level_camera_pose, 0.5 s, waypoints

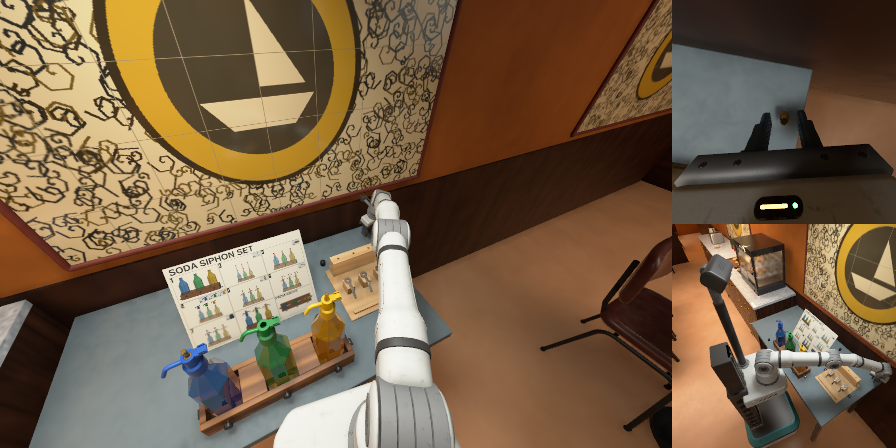R 148 798 885, -16 96 21, 77 -1 64, 34. Base. Camera 1578, 0 65 76, 100 0 0
R537700471484596521577499564034 B500500500

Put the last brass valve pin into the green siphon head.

R537699471484596521577499564008
